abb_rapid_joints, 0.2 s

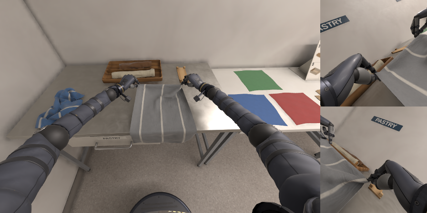R joints 51 29 -54 49 -18 21 70, 779 -196 923, 63 40 -67, 57 36 74, 0, tips 13 48 122, 23 49 125, 4 50 125, -13 47 122, -27 49 109. L joints 56 24 -65 50 -9 11 68, 783 108 923, 59 -39 -71, -59 39 -71, 0, tips 15 -38 126, 17 -51 126, 6 -45 62, -10 -43 56, -22 -42 51. Torso joints 728. Base. Head -3 49. Camera 129 -4 1437, 66 -3 -75, -5 -100 0
T_ROB_R: MoveAbsJ [50.9,29.1,-53.7,48.9,-17.6,20.6,70.2], vmax, fine, tool0;
T_ROB_R: g_MoveTo 0.0;
T_ROB_R: Set_thumb [12.8,48.5,122.3];
T_ROB_R: Set_index [22.8,49.4,125.4];
T_ROB_R: Set_middle [3.8,49.6,125.5];
T_ROB_R: Set_ring [-12.7,47.2,121.9];
T_ROB_R: Set_little [-27.3,49.3,108.7];
T_ROB_L: MoveAbsJ [56.0,23.6,-64.7,50.4,-9.4,11.3,67.5], vmax, fine, tool0;
T_ROB_L: g_MoveTo 0.0;
T_ROB_L: Set_thumb [15.3,-37.8,125.5];
T_ROB_L: Set_index [16.9,-51.1,125.6];
T_ROB_L: Set_middle [6.2,-44.9,62.5];
T_ROB_L: Set_ring [-10.2,-43.2,55.8];
T_ROB_L: Set_little [-21.8,-41.9,50.9];
Set_torso [728.1];
Set_base [0.0,0.0,0.0];
Set_head [-3.0,48.8];

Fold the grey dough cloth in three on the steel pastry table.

T_ROB_R: MoveAbsJ [51.5,27.7,-53.8,46.5,-17.8,20.3,69.9], vmax, fine, tool0;
T_ROB_R: Set_thumb [18.5,72.4,110.3];
T_ROB_R: Set_index [18.8,32.3,118.0];
T_ROB_R: Set_middle [4.5,41.8,120.9];
T_ROB_R: Set_ring [-12.7,47.8,121.8];
T_ROB_R: Set_little [-27.3,49.2,108.7];
T_ROB_L: MoveAbsJ [55.7,21.9,-63.4,47.4,-9.7,12.4,66.2], vmax, fine, tool0;
T_ROB_L: Set_thumb [19.0,-71.6,109.6];
T_ROB_L: Set_index [22.6,-20.5,108.9];
T_ROB_L: Set_middle [6.2,-44.9,62.4];
T_ROB_L: Set_ring [-10.3,-43.5,55.6];
T_ROB_L: Set_little [-21.4,-41.9,50.8];
Set_base [0.1,0.0,0.0];
